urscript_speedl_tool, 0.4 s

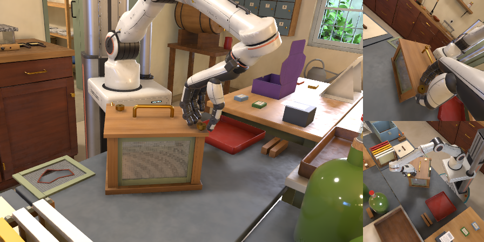R 83 333 815, 3 100 2, -81 1 58, 42, tips 21 35 177, 29 98 178, 6 98 178, -18 99 173, -39 102 155. Base. Camera 1282, 3 38 92, 100 -8 0

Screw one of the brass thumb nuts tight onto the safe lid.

speedl(in_tool([0.000, 0.001, 0.000, -0.03, 0.00, -1.94]), a=5)
rq_move(177)
set_thumb([0.000, 0.000, 0.000])
set_index([0.000, 0.000, 0.000])
set_middle([0.000, 0.000, 0.000])
set_ring([0.000, 0.000, 0.000])
set_little([0.000, 0.000, 0.000])
set_base([0.000, 0.000, 0.000])
